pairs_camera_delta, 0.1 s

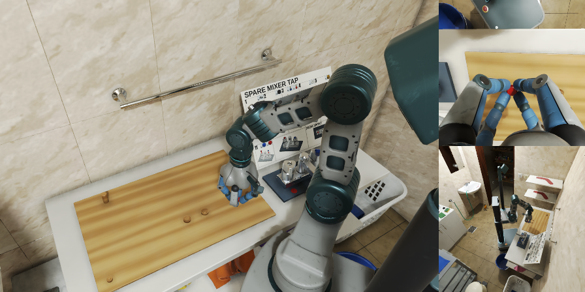R 55 161 1044, -2 75 67, -97 -19 18, 15, tips 0 -17 157, 17 0 157, 0 17 157, -17 0 157. Base. Camera 916, 2 -74 -67

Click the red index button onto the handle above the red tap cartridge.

position x=+44 y=-32 z=+18 rotation rx=+0.2 ry=+0.3 rz=-0.2 grip=-15 thumb thumb_x=+0 thumb_y=+5 thumb_z=-3 index index_x=-9 index_y=+0 index_z=-5 middle middle_x=+0 middle_y=-10 middle_z=-5 ring ring_x=+9 ring_y=+0 ring_z=-5 | base forward=+0 left=+0 turn_left=+0.0
